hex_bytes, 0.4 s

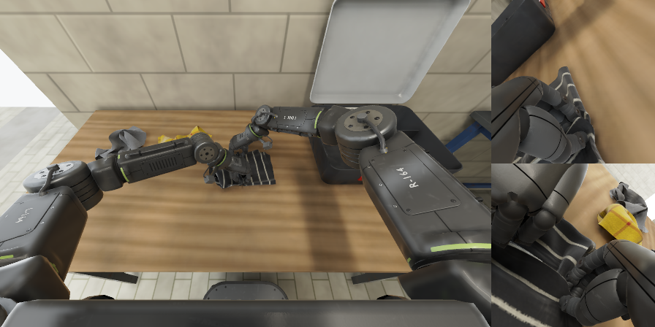R -26 538 448, -2 100 0, -100 -2 -5, 0, tips 13 35 103, 20 48 105, 5 47 104, -8 36 47, -19 36 42. L -15 538 341, 2 100 1, -99 2 -14, 1, tips 14 -35 103, 19 -49 105, 5 -48 104, -9 -36 47, -18 -35 43. Base. Head 0 52. Camera 550, 0 79 61, 100 0 0

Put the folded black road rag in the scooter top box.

7F87FF720800800800FFF8008008008008008008008008008008008008008008007FA7FC726800800800FFF800800800800800800800800800800800800800800800800800800800800
